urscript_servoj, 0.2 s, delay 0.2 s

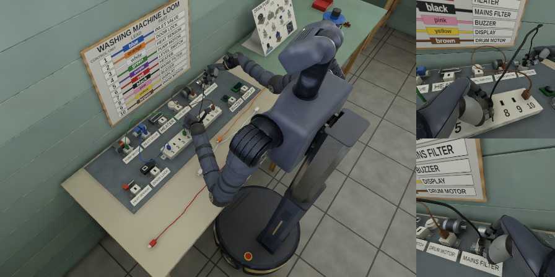R joints 38 13 4 44 58 -60 -17, 679 -225 51, -4 66 -75, 100 4 -1, 6, tips 15 32 124, 17 63 126, 6 45 63, -10 43 56, -22 42 51. L joints 4 12 -27 101 18 -46 46, 505 20 50, 9 -63 -77, -99 -11 -2, 7, tips 17 -31 124, 17 -62 127, 6 -45 63, -10 -43 56, -22 -42 51. Torso joints 782. Base. Camera -162 676 1194, 39 -43 -81, -72 -70 3
servoj([0.6645, 0.2317, 0.0677, 0.7745, 1.0138, -1.0411, -0.2926]) # right
rq_move(238) # right
set_thumb([0.015, 0.032, 0.124]) # right
set_index([0.017, 0.063, 0.126]) # right
set_middle([0.006, 0.045, 0.063]) # right
set_ring([-0.010, 0.043, 0.056]) # right
set_little([-0.022, 0.042, 0.051]) # right
servoj([0.0651, 0.2138, -0.4637, 1.7656, 0.3200, -0.8030, 0.8034]) # left
rq_move(236) # left
set_thumb([0.017, -0.031, 0.124]) # left
set_index([0.017, -0.062, 0.127]) # left
set_middle([0.006, -0.045, 0.063]) # left
set_ring([-0.010, -0.043, 0.056]) # left
set_little([-0.022, -0.042, 0.051]) # left
set_torso([0.782])
set_base([0.000, 0.000, 0.0000])

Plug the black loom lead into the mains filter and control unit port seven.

servoj([0.6665, 0.2323, 0.0671, 0.7762, 1.0121, -1.0443, -0.2882]) # right
rq_move(211) # right
set_thumb([0.015, 0.026, 0.124]) # right
set_index([0.016, 0.069, 0.125]) # right
set_middle([0.006, 0.044, 0.069]) # right
set_ring([-0.010, 0.043, 0.060]) # right
set_little([-0.021, 0.039, 0.054]) # right
servoj([0.0605, 0.2081, -0.4599, 1.7689, 0.3108, -0.7992, 0.8081]) # left
rq_move(210) # left
set_thumb([0.016, -0.024, 0.124]) # left
set_index([0.016, -0.069, 0.125]) # left
set_middle([0.006, -0.045, 0.069]) # left
set_ring([-0.010, -0.043, 0.060]) # left
set_little([-0.022, -0.041, 0.055]) # left
set_base([0.000, 0.000, 0.0001])
